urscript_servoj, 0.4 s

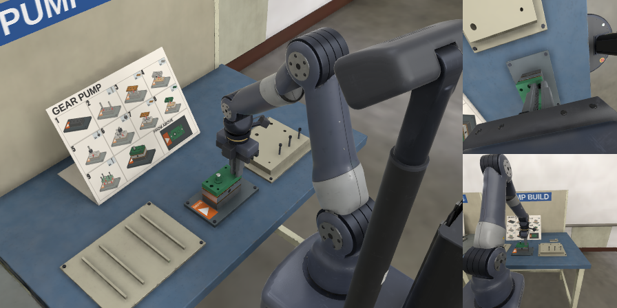R joints 9 30 102 0 48 -102, 440 -62 97, -1 0 -100, -100 -4 1, 8. Torso joints 535. Base. Camera -222 700 1081, 49 -55 -67, -74 -68 2
servoj([0.1647, 0.5290, 1.7809, 0.0053, 0.8386, -1.7783])
rq_move(235)
set_torso([0.535])
set_base([0.000, 0.000, 0.0000])

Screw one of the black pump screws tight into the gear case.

servoj([0.1615, 0.5267, 1.7866, -0.0008, 0.8307, -0.8624])
rq_move(255)
set_base([0.000, 0.000, -0.0003])
